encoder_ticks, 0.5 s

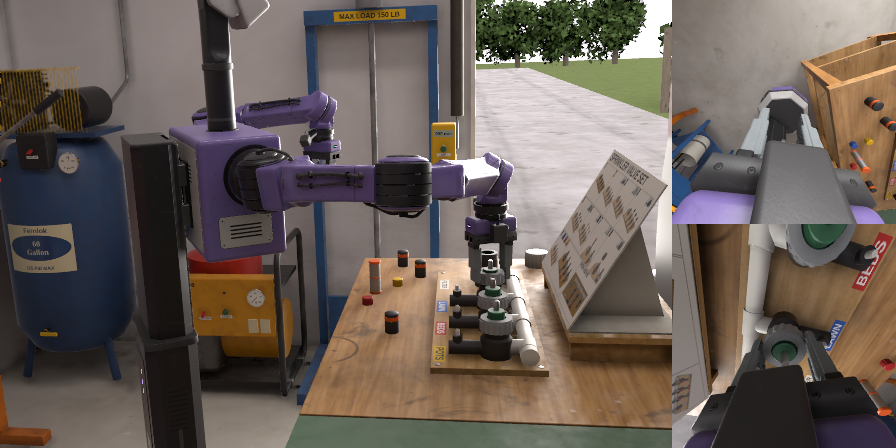R joints 98 60 76 97 -56 -100 163, 522 -310 79, 0 0 -100, -99 11 0, 57. L joints 132 80 62 126 -37 -119 116, 389 309 187, 0 0 -100, 50 -87 0, 41. Torso joints 752. Base. Camera -308 -1578 553, 35 91 -23, 93 -37 -4
3164,2733,2915,3156,1408,914,3905,57,3547,2953,2749,3486,1632,697,3368,41,752,0,0,2048

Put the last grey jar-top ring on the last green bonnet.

3164,2732,2915,3155,1408,915,3905,67,3547,2953,2749,3486,1632,697,3368,41,752,0,0,2048
